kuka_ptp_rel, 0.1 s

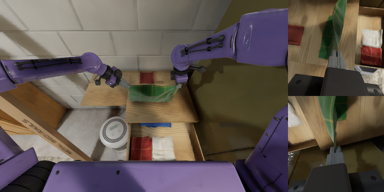R joints 160 -7 10 107 2 -57 -53, 497 -200 1111, 11 -21 -97, 99 -1 11, 2. L joints 133 46 44 109 -21 -49 -51, 499 97 1108, 9 -62 -78, -99 1 -12, 2. Torso joints 823. Base. Head 0 54. Camera 123 0 1529, 58 0 -81, 0 -100 0

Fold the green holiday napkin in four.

R: PTP_REL {A1 0.89, A2 -0.38, A3 0.38, A4 2.95, A5 -0.63, A6 2.49, A7 -0.03}
R: GRIP(0.0)
L: PTP_REL {A1 0.34, A2 1.19, A3 -1.09, A4 2.81, A5 -2.47, A6 2.18, A7 1.04}
L: GRIP(0.2)
